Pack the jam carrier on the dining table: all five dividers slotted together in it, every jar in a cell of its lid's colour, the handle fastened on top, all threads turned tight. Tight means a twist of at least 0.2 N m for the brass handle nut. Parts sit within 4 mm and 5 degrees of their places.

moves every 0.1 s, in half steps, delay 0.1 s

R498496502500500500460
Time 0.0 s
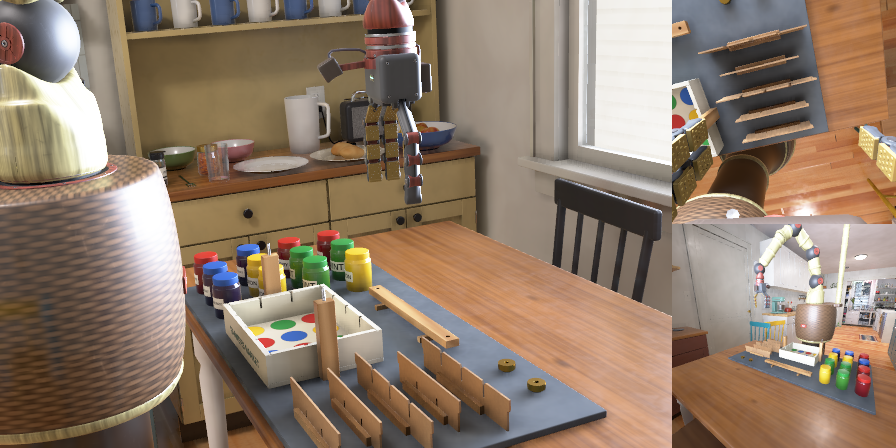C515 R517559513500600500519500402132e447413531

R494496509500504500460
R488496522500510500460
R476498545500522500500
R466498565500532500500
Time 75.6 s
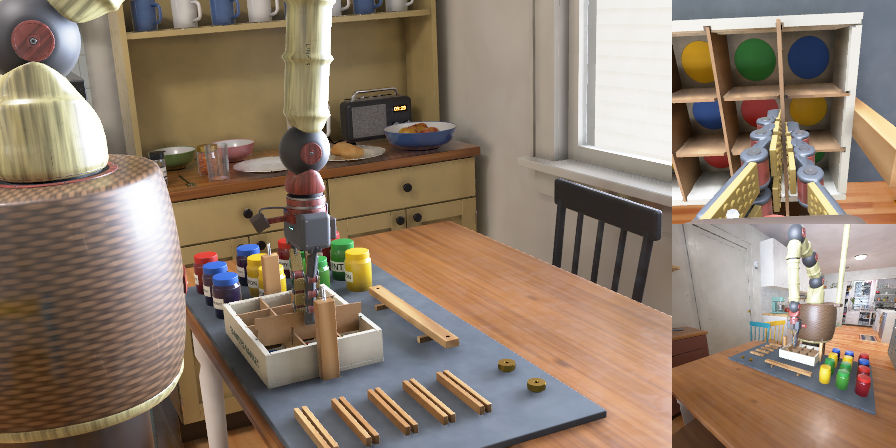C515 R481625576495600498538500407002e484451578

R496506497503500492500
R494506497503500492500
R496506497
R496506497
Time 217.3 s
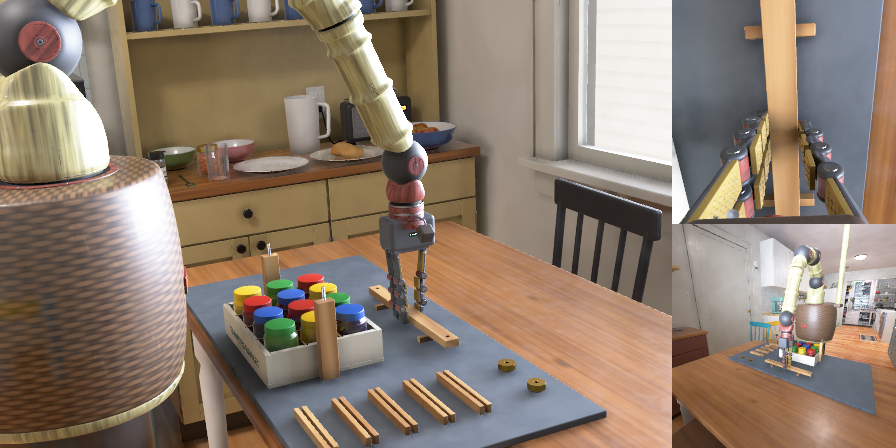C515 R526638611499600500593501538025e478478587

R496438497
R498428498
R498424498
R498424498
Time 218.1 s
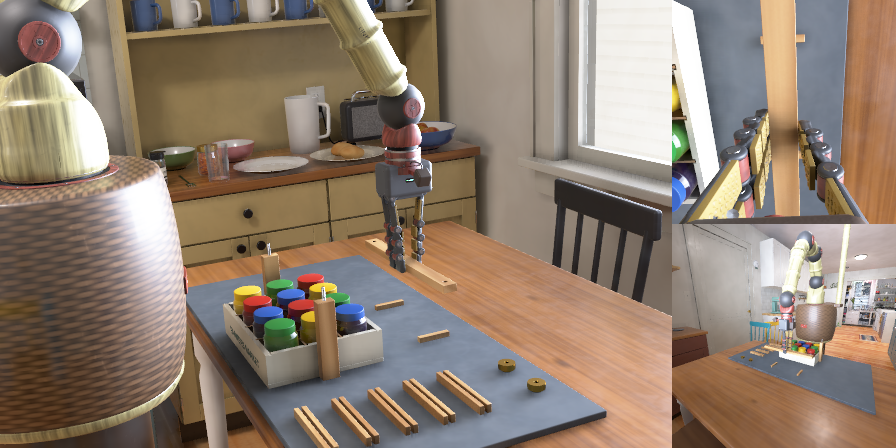C515 R526612611500600500593500538025e470457583

R498434498
R498450498
R498466498
R498484498
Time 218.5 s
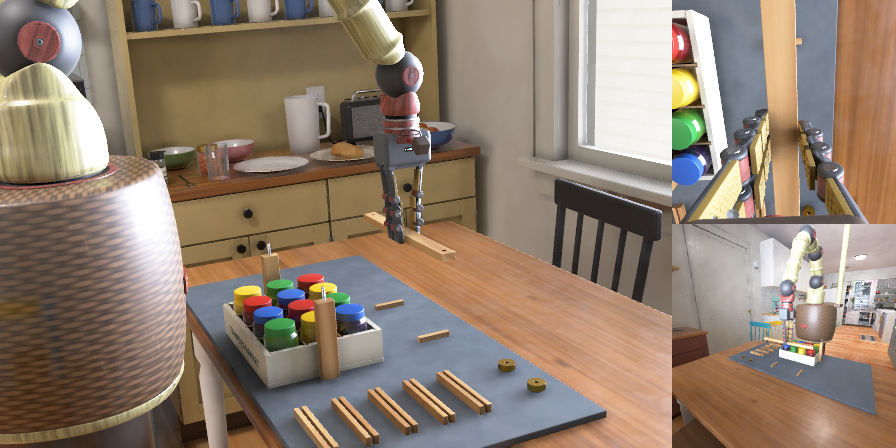C515 R526599611500600500593500538025e466448581

hold
R498496498
hold
R495494495
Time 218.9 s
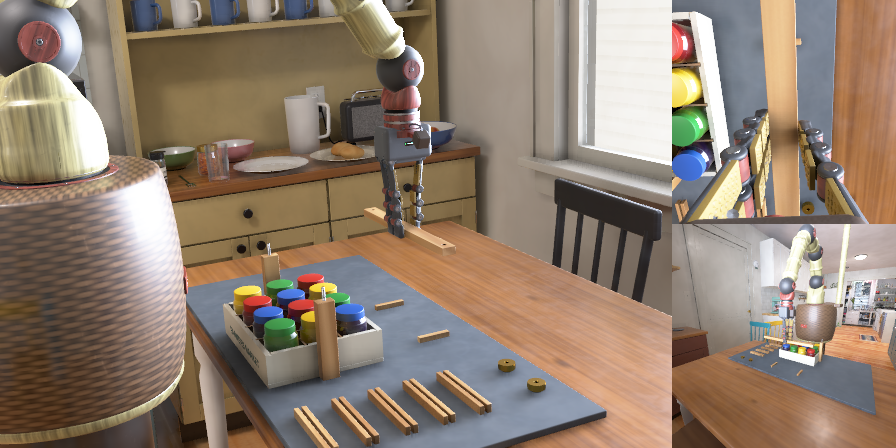C515 R526598611499600500593501538025e466447581

R481496491
R460496483
R432496472
R409496464
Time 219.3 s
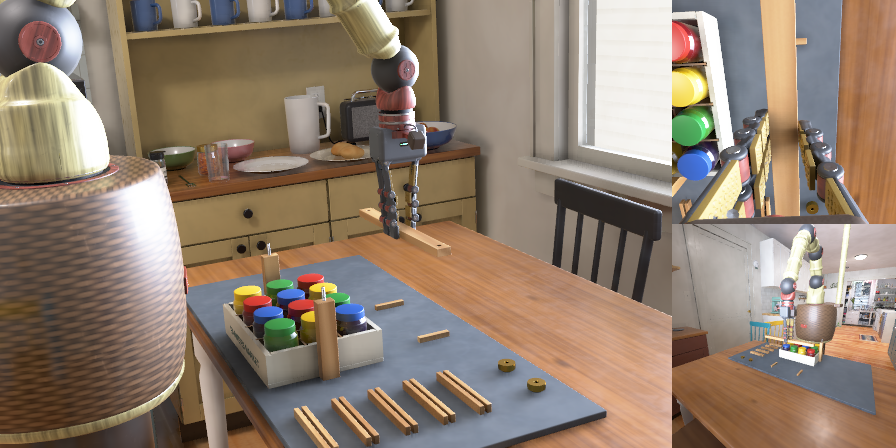C515 R523598609499600500593501538025e464445580

R396496457
R392498457500500500500
R392498457
R394498457
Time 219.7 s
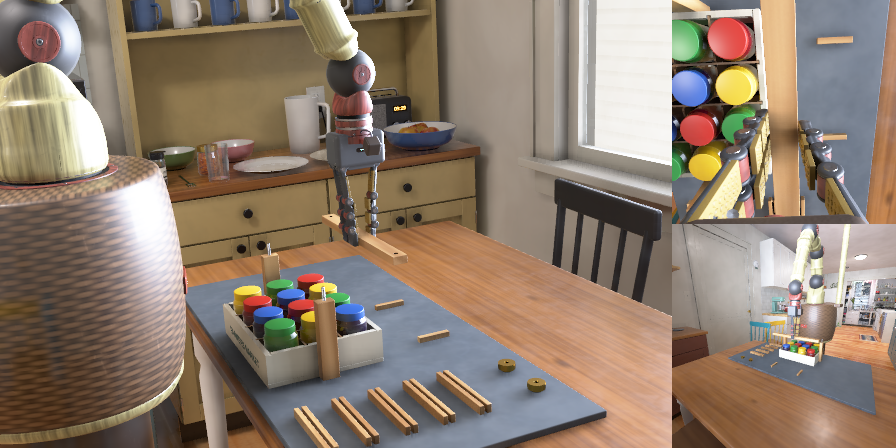C515 R503597602501600500593499538025e454438577

R400498458
R409498462
R428502469
R447504479
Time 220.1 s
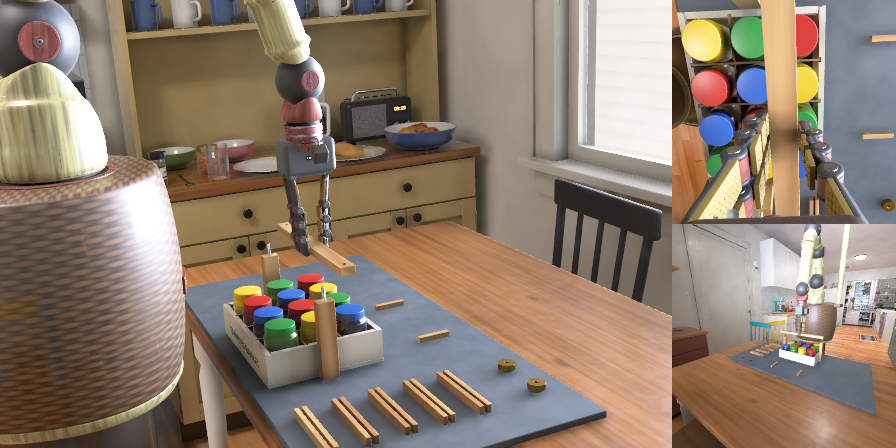C515 R482598594501600500593499538025e445432574

R471510489
R489514494
hold
hold
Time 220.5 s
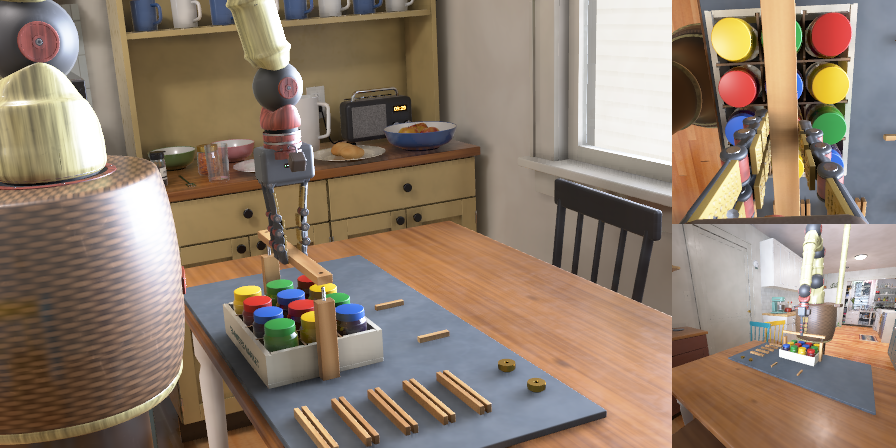C515 R475600591500600500593500538025e444432574

hold
R496496497
hold
hold
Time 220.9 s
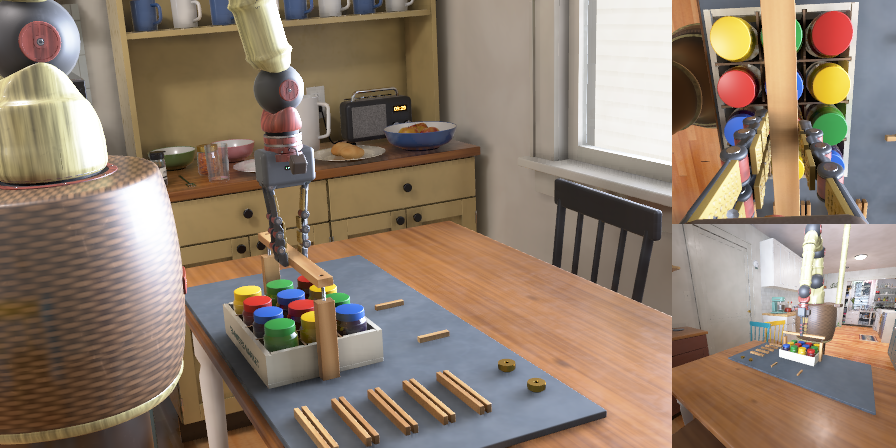C515 R475601591500600500593500538025e444433574

R500498498
R499500496500500498500
R499504496
R497504495
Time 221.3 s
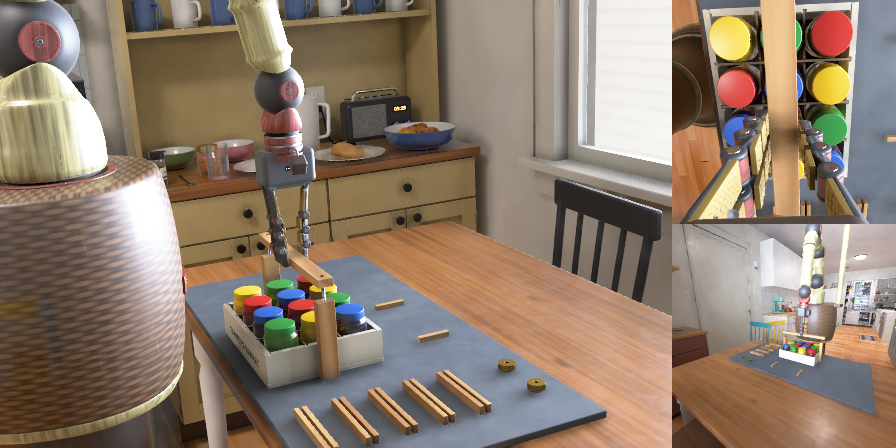C515 R475601591500600500593500538025e444433574

R498504498
R498506498
R498508498
R498508498
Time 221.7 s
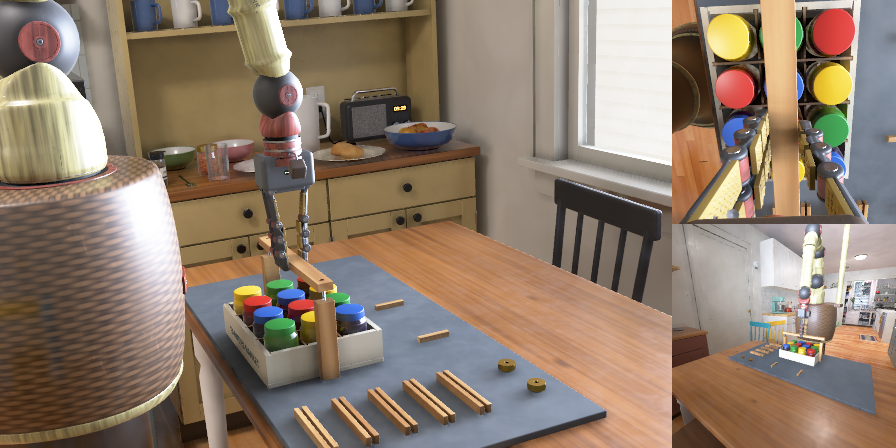C515 R475603591501600500593500538025e445434574

R498508498
R498508498
R498508498
R498508498
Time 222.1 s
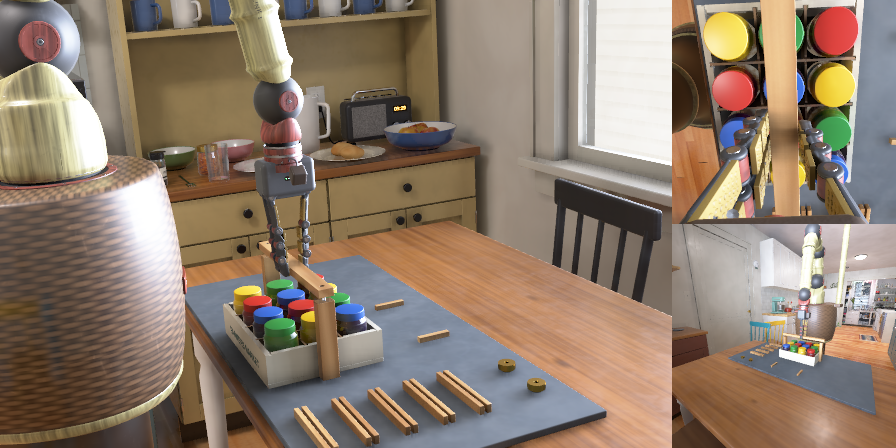C515 R475605591501600500593500538025e447436575

R498508498
R498508498
R498506498
R498496498
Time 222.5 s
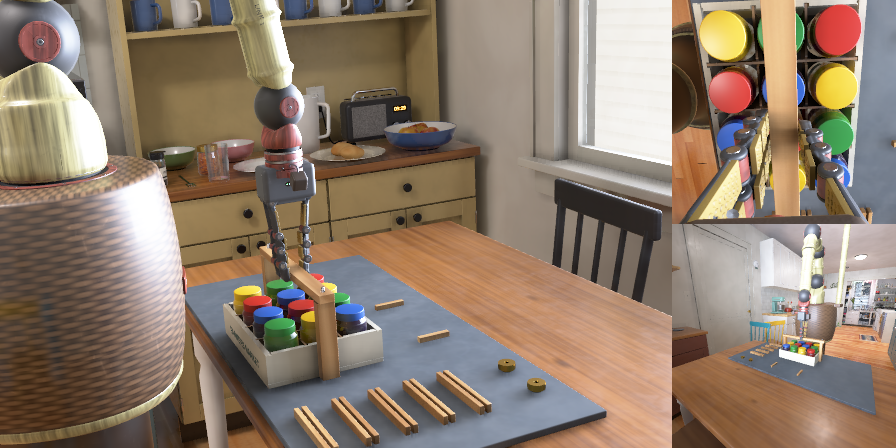C515 R475608591500600500593500538025e448438576

hold
hold
hold
hold
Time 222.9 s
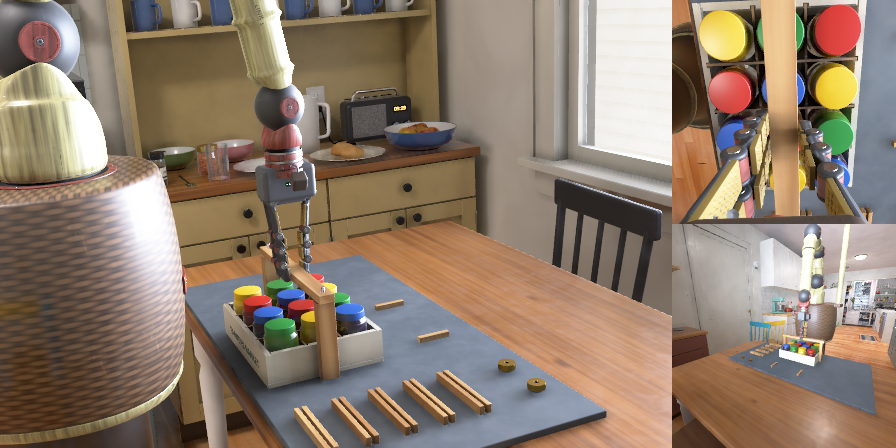C515 R475608591501600500593500538025e448438576

hold
R498498498500500500515
hold
hold
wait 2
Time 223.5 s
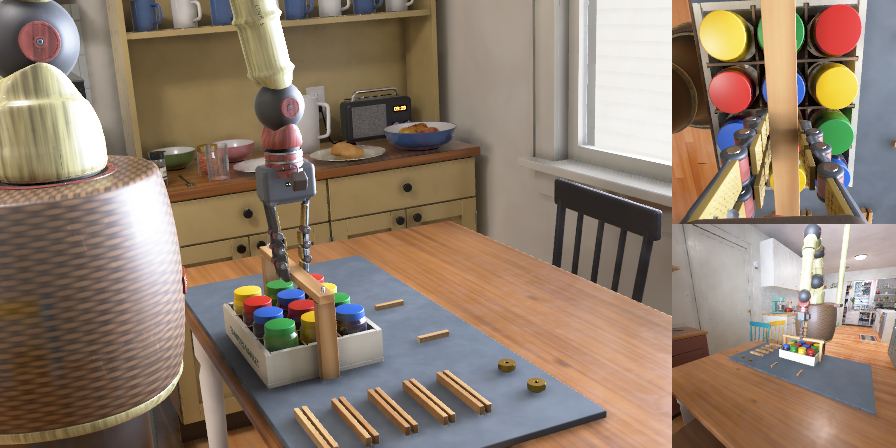C515 R475608591500600500593500538026e448438576

hold
hold
hold
R498494498
R498482498
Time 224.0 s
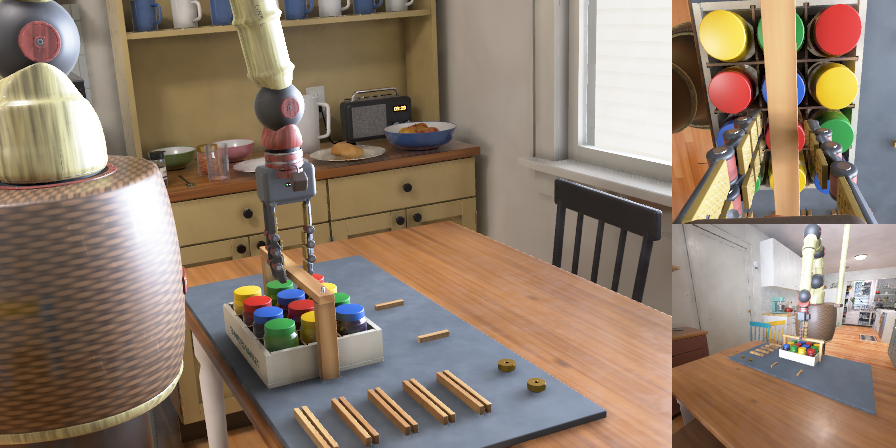C515 R475608591500600500593500538040e448438576

R498468498502500500504
R505462493502496500500
R520462487500492500500
R547472478500486500500
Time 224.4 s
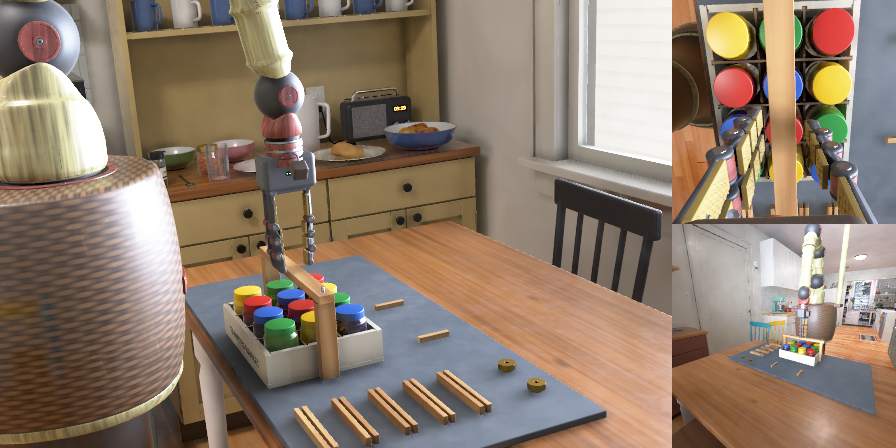C515 R476602590500600501592499539043e446434574

R577480467500480500500
R595490458500478500500
R603492455500478500500
R602496453498478500500
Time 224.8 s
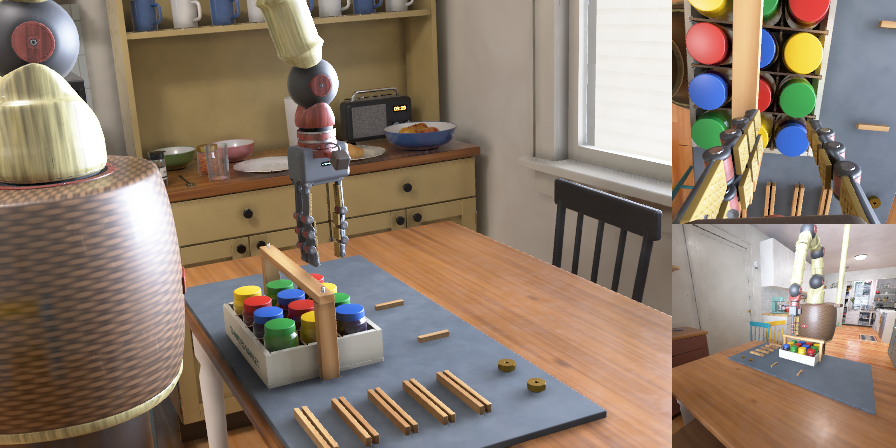C515 R492599583500600501586500552044e450434568

R602496453498478498500
R599496454500478498500
R601496455500476498500
R602496453498476498500
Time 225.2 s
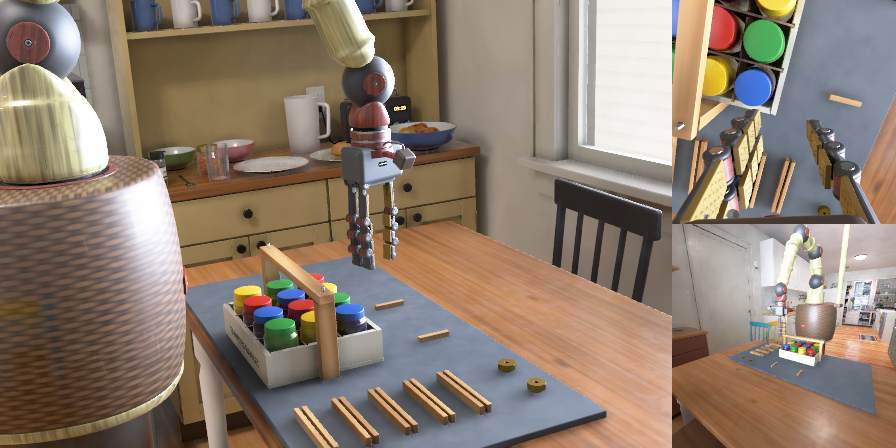C515 R514599574499600501576500565044e460438562

R602496453498478498500
R602496453500478498500
R602496453500478498500
R599502454500476498500
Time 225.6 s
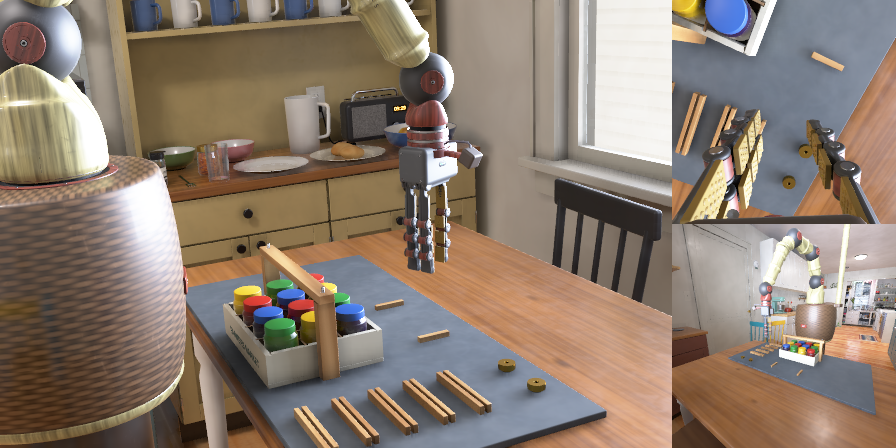C515 R535599565499600501564500576044e470444556

R599512456498476498500
R586538460498474498500
R573562468500472498500
R547586478500472498500
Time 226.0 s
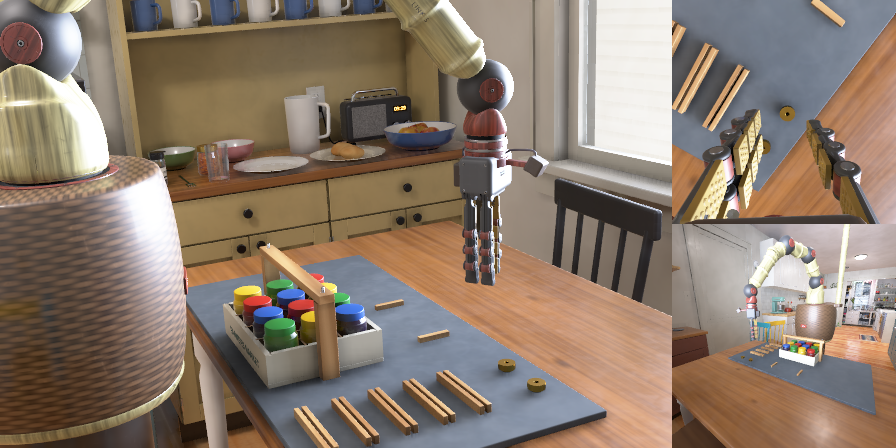C515 R555604556499600500549500587044e481455551

R524598488501474496500
R505594497499478496500
R498578500499482496500
R498552502500488498500
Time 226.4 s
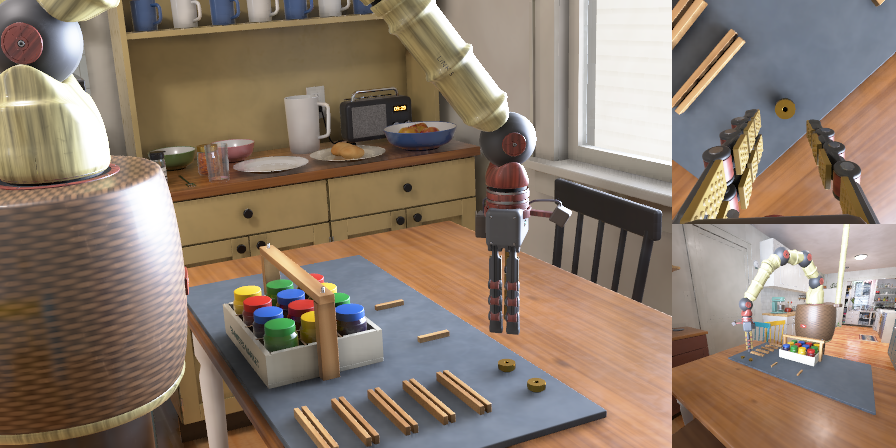C515 R561623553499600500533500594044e490473550

R496532501500494498500
R498514500
hold
hold
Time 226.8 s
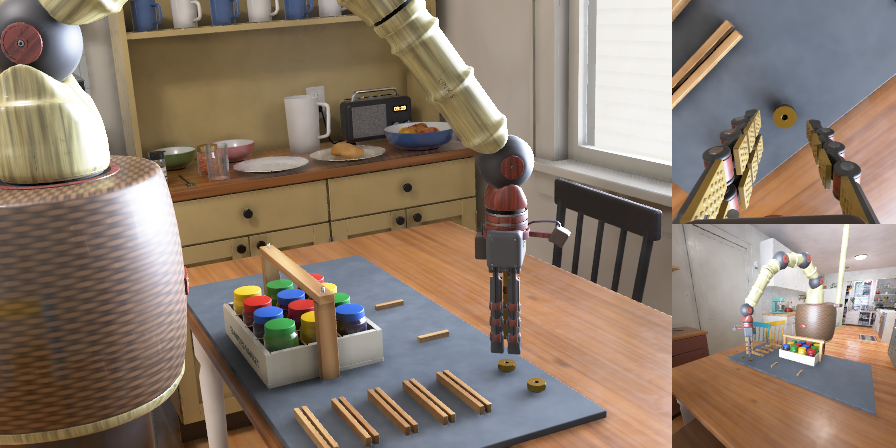C515 R560630554500600500530500596044e492479550

hold
R498496502500498500500
hold
R498506502
R496518501
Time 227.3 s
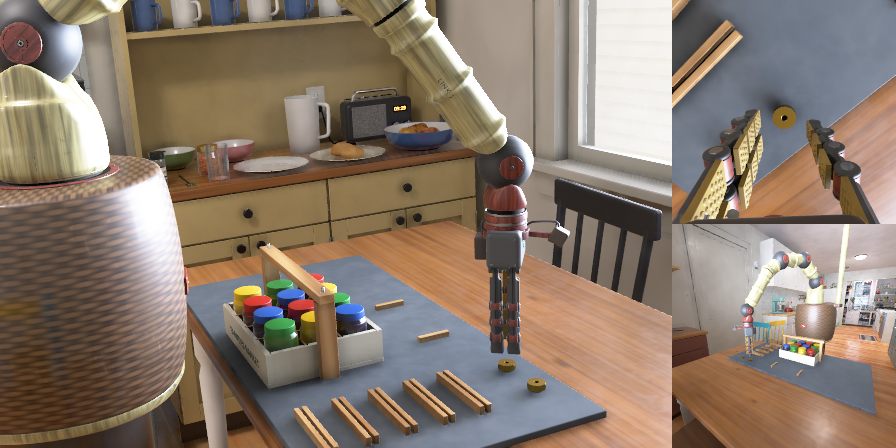C515 R560630554500600500529500596044e492480550

R496532501
R498536500
R498532500
R498522500
